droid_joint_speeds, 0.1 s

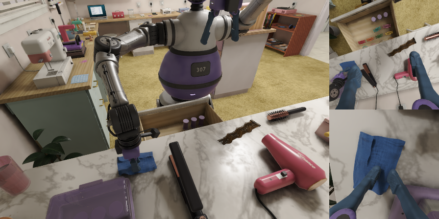R joints 94 40 -116 54 107 -74 -78, 619 -420 200, 0 0 -100, 100 -3 -1, 16. L joints 130 -5 -99 62 -49 98 -113, 439 -72 537, 0 0 -100, 0 100 0, 100. Torso joints 132. Camera 971 -383 694, -78 16 -61, 23 97 -3

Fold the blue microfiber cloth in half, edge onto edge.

[-0.03, 0.00, -0.11, 0.01, 0.07, 0.12, -0.02, 0.84, 0.00, -0.01, 0.00, -0.01, 0.00, 0.01, 0.00, 0.00, -0.002]
